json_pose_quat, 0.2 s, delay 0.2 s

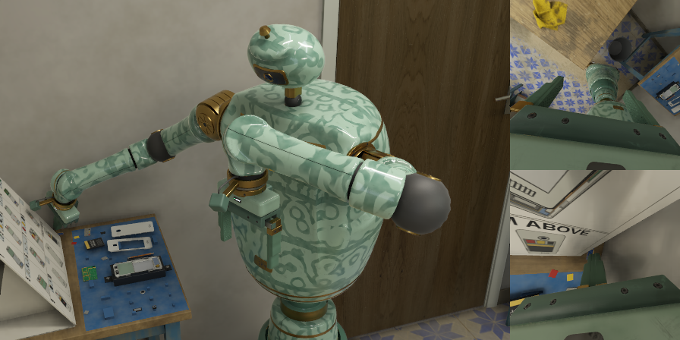R 301 -744 40, 2 -50 -87, 4 -87 50, 0. L 368 184 436, 0 0 -100, 0 -100 0, 110. Base. Camera 1017 880 1074, -62 -64 -45, -72 69 -1
{"right": {"position": [0.301, -0.744, 0.040], "rotation": [0.259, 0.966, 0.022, 0.003], "gripper": 0.000}, "left": {"position": [0.368, 0.184, 0.436], "rotation": [0.001, 1.000, 0.000, -0.002], "gripper": 0.110}, "base": [0.000, 0.000, 0.000]}

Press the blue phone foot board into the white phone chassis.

{"right": {"position": [0.300, -0.750, 0.026], "rotation": [0.258, 0.966, 0.030, 0.005]}, "base": [0.000, 0.000, -0.001]}
